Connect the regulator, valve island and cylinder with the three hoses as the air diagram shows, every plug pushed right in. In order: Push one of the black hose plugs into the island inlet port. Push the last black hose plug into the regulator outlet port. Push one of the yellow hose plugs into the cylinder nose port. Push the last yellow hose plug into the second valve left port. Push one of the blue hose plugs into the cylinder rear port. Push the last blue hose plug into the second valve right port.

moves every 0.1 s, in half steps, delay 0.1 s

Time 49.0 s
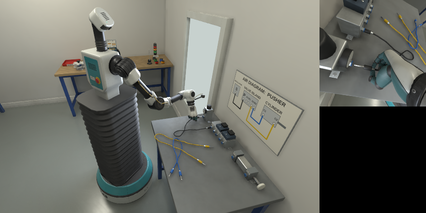C533 R573717531521595525501525403000t516535606i519554608m507545563r490543556l478542551e491660504

R506496502
R508496501
R508494501
R508494503
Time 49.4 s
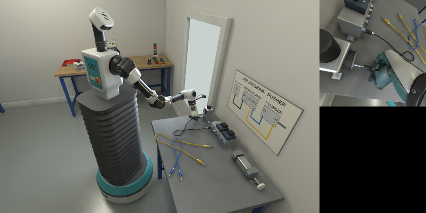C533 R575717531520595525500526403000t516535606i519554608m507545563r490543556l478542551e493658506

hold
hold
hold
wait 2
R496496498
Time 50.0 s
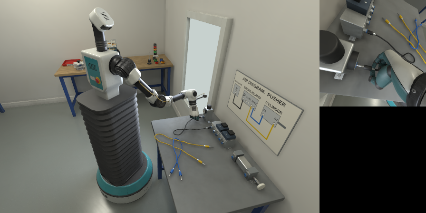C533 R576717532520595525500526403000t516535606i519554608m507545563r490543556l478542551e494657507

hold
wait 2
R502494500t503509495i502491495
R506494502t503510495
R510494503
